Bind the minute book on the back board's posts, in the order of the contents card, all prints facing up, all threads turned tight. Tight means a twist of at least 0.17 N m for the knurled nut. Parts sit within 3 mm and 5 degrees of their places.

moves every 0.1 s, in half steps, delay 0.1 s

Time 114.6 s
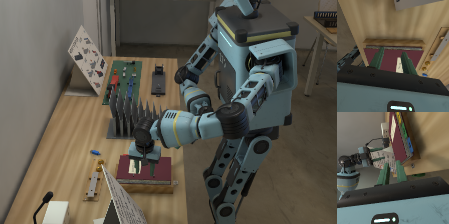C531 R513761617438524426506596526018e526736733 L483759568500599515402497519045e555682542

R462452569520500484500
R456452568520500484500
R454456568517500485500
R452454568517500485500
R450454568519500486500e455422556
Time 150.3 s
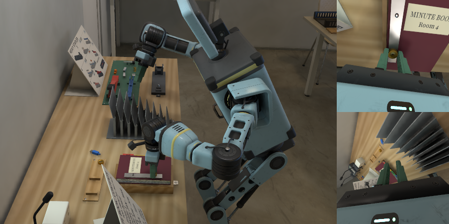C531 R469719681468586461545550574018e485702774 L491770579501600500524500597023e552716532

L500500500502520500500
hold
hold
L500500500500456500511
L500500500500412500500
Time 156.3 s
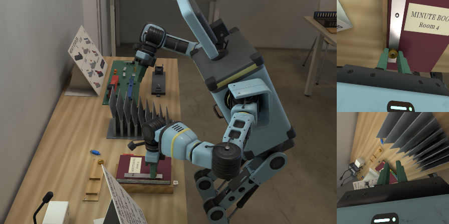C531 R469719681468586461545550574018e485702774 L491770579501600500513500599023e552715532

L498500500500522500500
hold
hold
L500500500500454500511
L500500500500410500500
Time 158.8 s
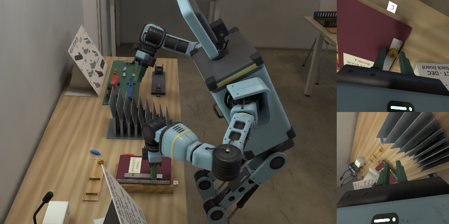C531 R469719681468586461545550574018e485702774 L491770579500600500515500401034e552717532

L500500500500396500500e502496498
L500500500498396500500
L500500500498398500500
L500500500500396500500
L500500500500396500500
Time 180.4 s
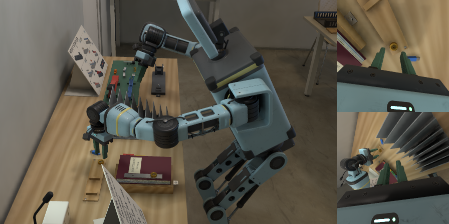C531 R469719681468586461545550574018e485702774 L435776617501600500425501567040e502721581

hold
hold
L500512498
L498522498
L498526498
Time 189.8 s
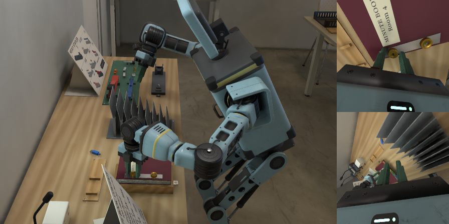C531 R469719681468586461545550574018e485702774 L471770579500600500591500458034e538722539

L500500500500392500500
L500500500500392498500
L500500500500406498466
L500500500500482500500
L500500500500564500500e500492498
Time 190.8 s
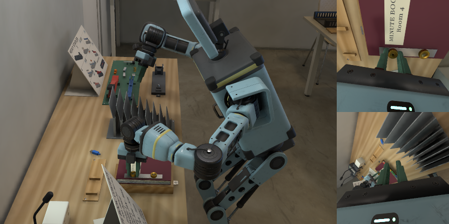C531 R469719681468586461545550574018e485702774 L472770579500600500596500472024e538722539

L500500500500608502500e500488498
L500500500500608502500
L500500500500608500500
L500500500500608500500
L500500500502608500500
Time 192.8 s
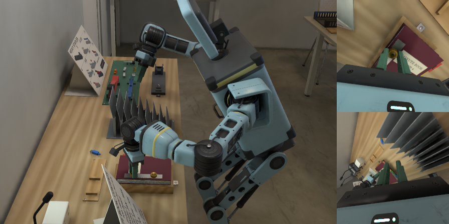C531 R469719681468586461545550574018e485702774 L472770579500600500460500592024e538718539

L500500500500600500500e502494498
L500500500500562500500
L500500500500522500500
hold
hold
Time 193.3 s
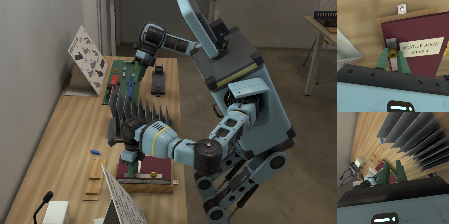C531 R469719681468586461545550574018e485702774 L472770579500600499537501593024e538717539

L500500500500454500510
L500500500500408500500
L500500500500392500500
L500500500500392500500e502498498
L500500500500392500500
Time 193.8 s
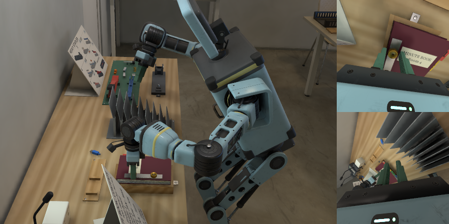C531 R469719681468586461545550574018e485702774 L472770579500600499484501599034e538718539

L500498500500392500500
L500500500500392500500
L500500500500392500500
L500500500500392500500
L500500500500392500500e500498500
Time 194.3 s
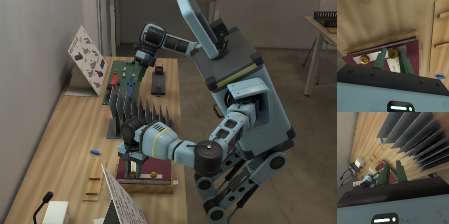C531 R469719681468586461545550574018e485702774 L472770579500600500411500546034e538719539

L500500500500392500500
L500500500500392500500
L500502500498392500500
L500500500498392500500
L500500500500392500500
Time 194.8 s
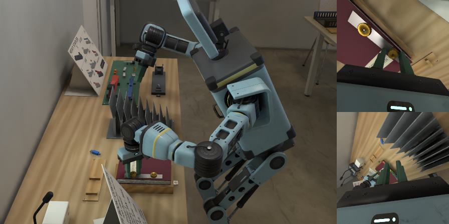C531 R469719681468586461545550574018e485702774 L472770579500600500420500439034e538720539

L500500500500392500500e500498500
L500500500500392500500
L500498500500392500500
L500502500498392500500
L498500500498392500500
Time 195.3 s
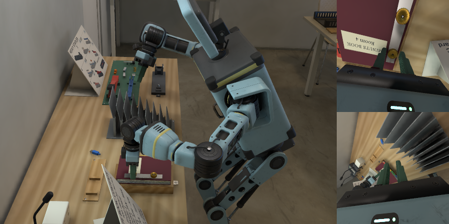C531 R469719681468586461545550574018e485702774 L472770579500600500500500400034e538721539

L500500500500392500500
L500500500500392500500e502500498
L500500500500392500500
L500500500500392500500
L502500500500392500500
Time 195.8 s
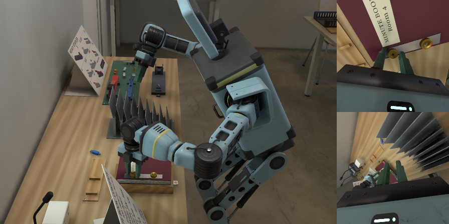C531 R469719681468586461545550574018e485702774 L471770579500600500591500458034e538722539

L500500500500392500500
L500500500500392500500
L500500500500406500466e498500502
L500500500500482500500
L500500500500564500500
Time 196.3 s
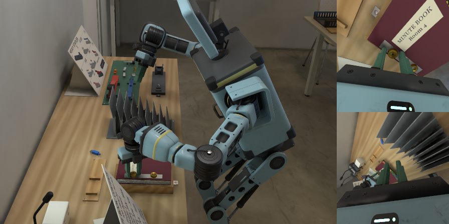C531 R469719681468586461545550574018e485702774 L472770579500600500589500546034e538724540

L500502500500602500500
L500502500500608500500
L500502500500610500500
L500502500500610500500e496490500
L500502500500608500500
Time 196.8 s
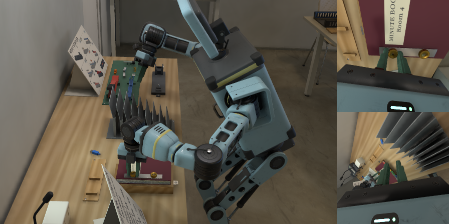C531 R469719681468586461545550574018e485702774 L472770579500600500596500472024e538723540

L500502500500608500500
L500502500500608500500
L500502500500608500500
L500502500500608500500
L500502500500608500500e500490498
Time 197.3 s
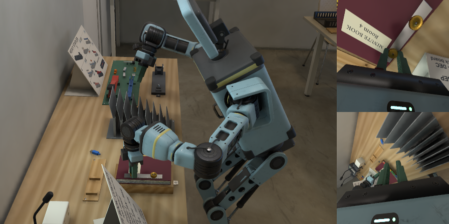C531 R469719681468586461545550574018e485702774 L471770579500600500535500406024e538721539

L500502500500608500500
L500502500500608500500
L500502500500608500500
L500502500500608500500
L500502500500608500500
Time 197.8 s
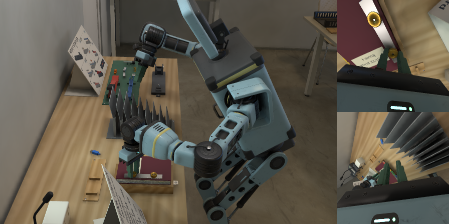C531 R469719681468586461545550574018e485702774 L471770579500600499430500428024e538720539

L500502498500608500500
L500502498500608500500e504490496
L500502498500608500500
L500502500500608500500
L500502500500608500500
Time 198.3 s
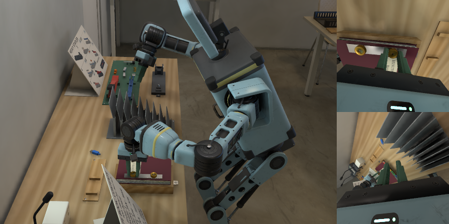C531 R469719681468586461545550574018e485702774 L472770579500600499401500513024e538718539

L500502500500608500500
L500502500500608500500
L500502500500608498500
L500502500500608498500e498492500
L500502500500610500500
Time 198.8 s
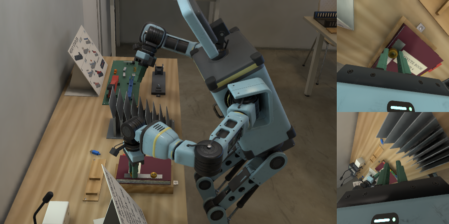C531 R469719681468586461545550574018e485702774 L472770579500600500469500595024e538718539

L500502500500602500500
L500502500500562500500
L500500500500522500500
hold
hold
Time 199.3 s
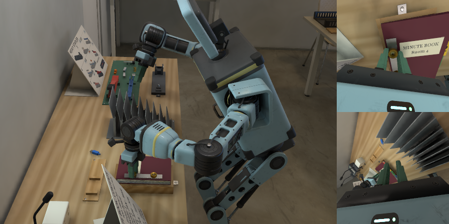C531 R469719681468586461545550574018e485702774 L472770579500600499537501593024e538717539

L500500500500454500510
L500500500500408500500
L500500500500392500500
L500500500500392500500e500498500
L498500500500392500500
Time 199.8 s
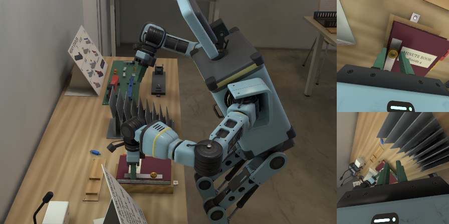C531 R469719681468586461545550574018e485702774 L472770579500600499484501599034e538718539

L498500500500392500500
L500502500500392500500
L500500500500392500500
L500500500500392500500e502500498
L500500500500392500500
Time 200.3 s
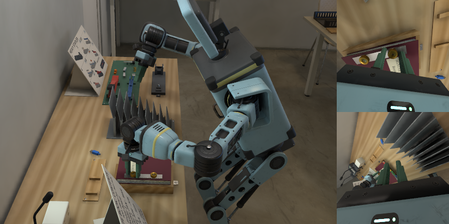C531 R469719681468586461545550574018e485702774 L471770579500600500411500546034e538719539

L500500500500392500500
L500500500500392500500
L502500500498392500500
L500500500498392500500e500498500
L500500500500392502500
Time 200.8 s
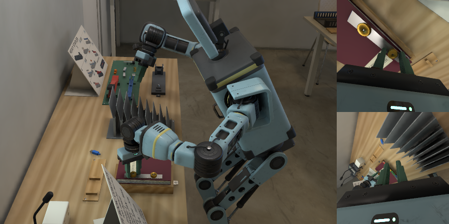C531 R469719681468586461545550574018e485702774 L472770579500600499420500439034e538720539

L500500500500392502500
L500500500500392500500
L500500500500392500500
L500500500500392500500
L500500500500392500500e500500500
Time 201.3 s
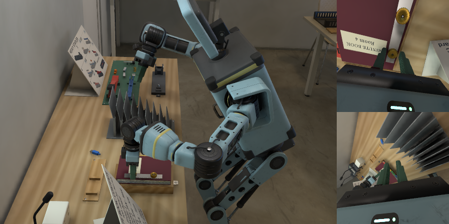C531 R469719681468586461545550574018e485702774 L472770579500600499501499400034e538721539

L500500500500392500500
L500500500500392500500
L500502502500392500500
L500500500500392500500
L500500500500392500500e500502500
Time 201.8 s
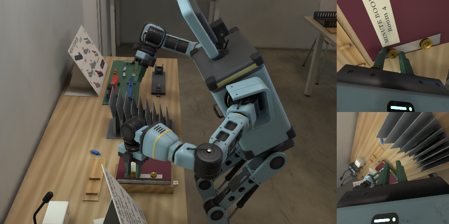C531 R469719681468586461545550574018e485702774 L472770579500600499591500458034e538722539

L500500500500392500500
L500500500500392500500
L500500500500406500466
L500500500500482498500
L500500500500564498500
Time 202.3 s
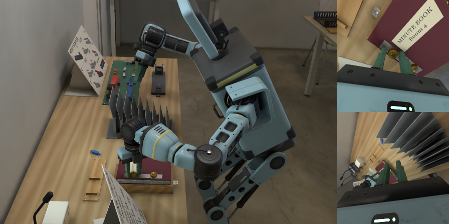C531 R469719681468586461545550574018e485702774 L472770579500600499585501552033e538724540

L500500500500602500500e500488498
L500500500500610500500
L500500500500610500500
L500500500500608500500
L500500500500608500500
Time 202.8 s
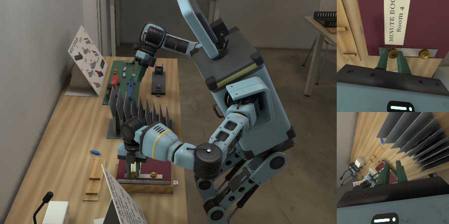C531 R469719681468586461545550574018e485702774 L472770579500600499596500471023e538722540

L500500500500608500500
L500500500500608500500
L502500500500608500500e500490498
L502500500500608498500
L502500500500608498500
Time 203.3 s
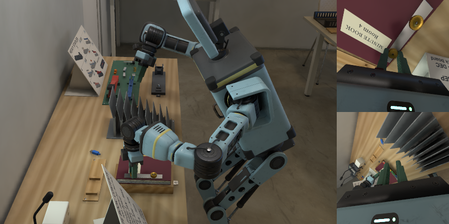C531 R469719681468586461545550574018e485702774 L471771579499600499525499403023e538721539

L500500500500608500500
L500500500500608500500
L500500500500608500500
L500500498500608498500e500490498
L500500498500608498500
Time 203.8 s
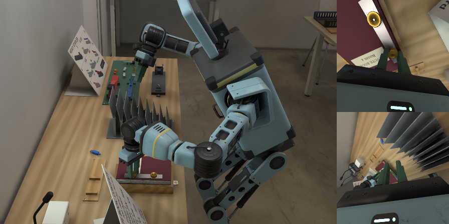C531 R469719681468586461545550574018e485702774 L471771579499600499438499422023e538720539

L500500498500608500500
L500500498500608500500
L500500498500608500500
L500500498500608500500
L500500498500608500500e498492500
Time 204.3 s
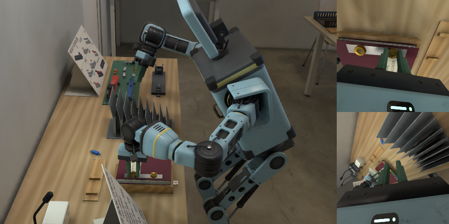C531 R469719681468586461545550574018e485702774 L472771579499600499401499513023e538719539

L500500498500608500500
L500500500500608500500
L500500500500608500500
L498500500500608500500
L498500500500610500500
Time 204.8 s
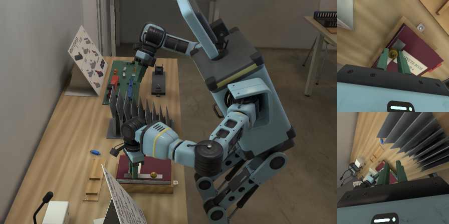C531 R469719681468586461545550574018e485702774 L472771579499600500460500591023e538718539

L500500500500600500500e498490500
L500500500500562500500
L500500500500522500500
hold
hold
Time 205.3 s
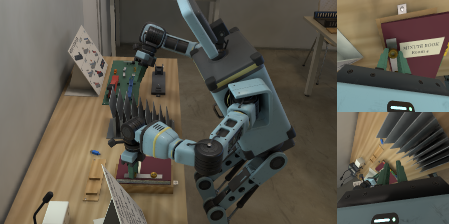C531 R469719681468586461545550574018e485702774 L472771579500600500537500593023e538717539

L500500500500454500511
L500500500500408500500
L500500500500394500500
L500500500500392498500
L500500500500392498500
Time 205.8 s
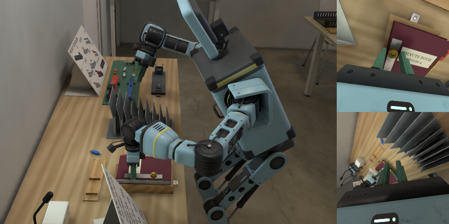C531 R469719681468586461545550574018e485702774 L472771579500600500484500599034e538718539

L500500500500392500500e500498500
L500500500500392500500
L500500500500392500500
L500500500500392500500
L500500500500392500500
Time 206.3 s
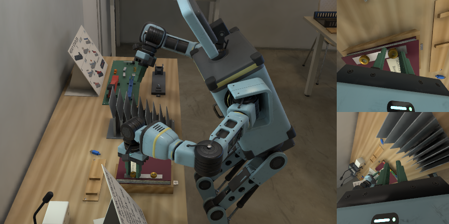C531 R469719681468586461545550574018e485702774 L472771579500600500411500546034e538719539

L500500500500392500500
L500500500500392500500e500500500
L500500500500392500500
L500500500500392500500
L500500500500392500500
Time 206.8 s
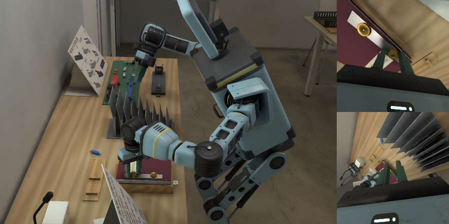C531 R469719681468586461545550574018e485702774 L472771579500600500420500440034e538720539

L500500500498392500500
L500500500498392500500e496496502
L500500500500392500500
L500500500500390500500
L500500500500390500500
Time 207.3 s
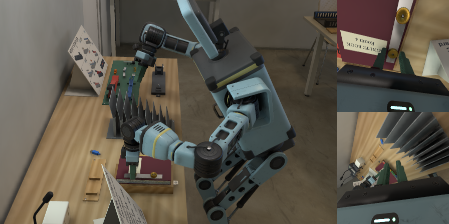C531 R469719681468586461545550574018e485702774 L472770579500600499510499401034e538720539

L500500500500392500500
L500500500500392500500
L500500500500392500500
L500500500500392500500e500500500
L500500500500392500500
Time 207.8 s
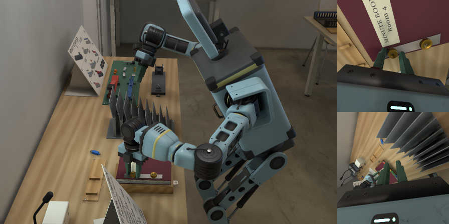C531 R469719681468586461545550574018e485702774 L472770579500600499586500449034e538723539

L500500500500392500500
L500502500500392500500
L500500500500408500466
L500500502500484500500
L500500502500564500500
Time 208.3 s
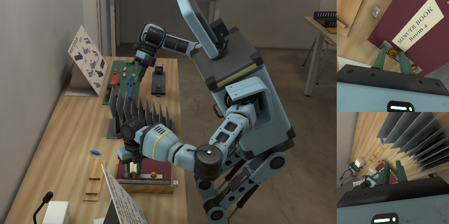C531 R469719681468586461545550574018e485702774 L472771579500600500585500552030e538724540

L500500500500602500500e500490498
L500500500500610500500
L500500502500608500500
L500500502500608500500
L500500502500608500500
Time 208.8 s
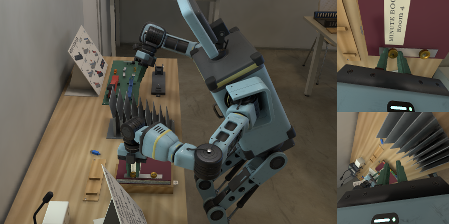C531 R469719681468586461545550574018e485702774 L471771579500600499596500472024e538722539

L500500500500610500500e500490498
L502500500500608500500
L502500500500608500500
L502500500500608500500
L502500500500608500500
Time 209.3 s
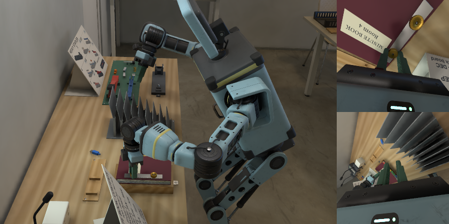C531 R469719681468586461545550574018e485702774 L471771579500600499535500406024e538721539

L502500500500608500500
L502500500500608500500e500490498
L500500500500608500500
L500500498500608500500
L500500498500608500500
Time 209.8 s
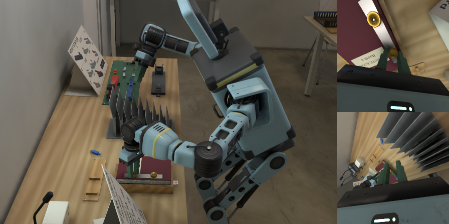C531 R469719681468586461545550574018e485702774 L471771579500600500430499428024e538720539

L500500498500608500500
L500500498500608500500
L500500498500608500500
L500500498500608500500e500490498
L500500498500608500500
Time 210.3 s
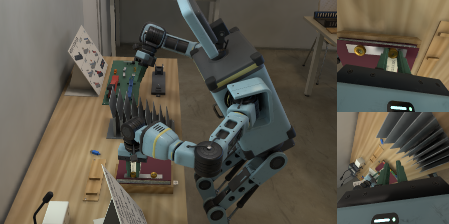C531 R469719681468586461545550574018e485702774 L472771579500600500403500523024e538719539

L500500498500608500500
L498500498500608500500
L498500500500608500500
L498500500500608500500
L498500500500608500500e498490500
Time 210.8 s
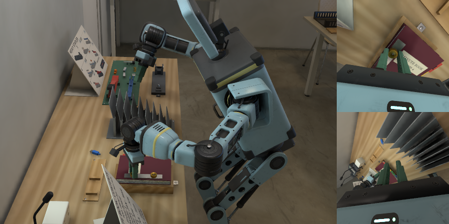C531 R469719681468586461545550574018e485702774 L472771579500600500469500595024e538718539

L498500500500594500510
L500500500500518500500
L500500500500436500500
L500500500500398500500
L500500500500392500500
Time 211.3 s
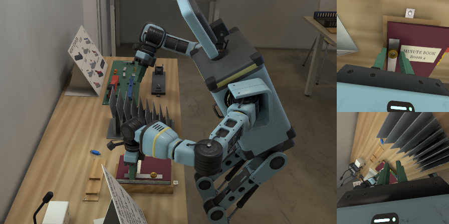C531 R469719681468586461545550574018e485702774 L472771579500600500504500600034e538717539

L500500500500392500500
L500500500500390500500e500498500
L500500502500392500500
L500500500500392500500
L500500500500392500500
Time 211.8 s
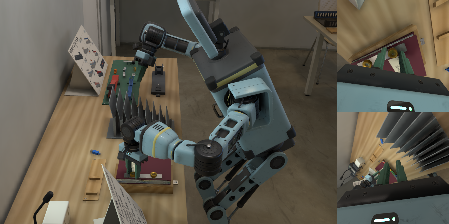C531 R469719681468586461545550574018e485702774 L471771579500600500416500555034e538718539

L500500500500390500500
L500500500500392500500
L500500500500392500500e500498500
L500500500500392500500
L500500500500392500500
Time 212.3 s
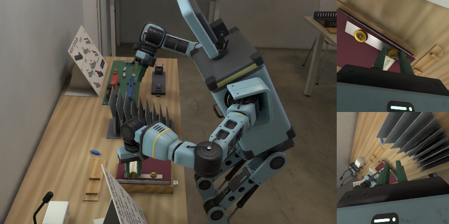C531 R469719681468586461545550574018e485702774 L472771579500600500410500457034e538719539

L500502500500392500500
L500500500500398500500
L500500500500436500500
hold
hold
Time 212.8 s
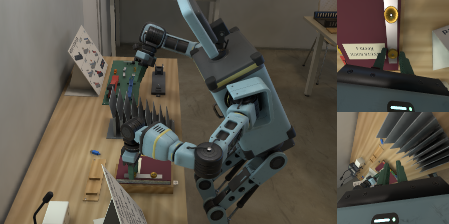C531 R469719681468586461545550574018e485702774 L472771579500600500477500403034e538721539

hold
L500500500500546500466
L500500500500592500500e500490498
L500500500500606500500
L500500500500608500500
